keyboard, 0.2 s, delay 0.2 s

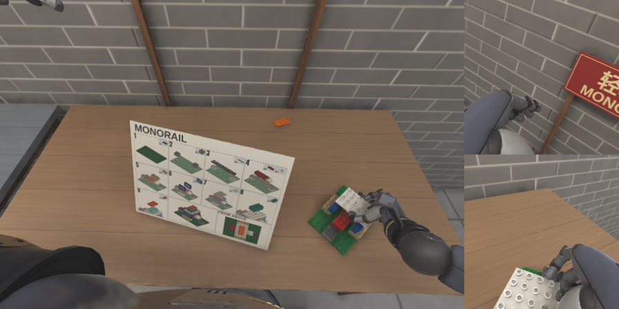R 348 585 231, -34 86 38, 75 1 66, 36, tips 16 12 113, 15 80 111, 6 45 63, -11 43 56, -22 42 51. L -279 121 370, 54 56 63, 72 8 -69, 96, tips 15 12 123, 21 -106 124, 4 -106 125, -13 -107 122, -28 -104 102. Base. Head 13 55. Camera 681, 0 82 57, 100 0 0

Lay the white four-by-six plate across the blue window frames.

R> f3 s1 k1 q1 j1 x15
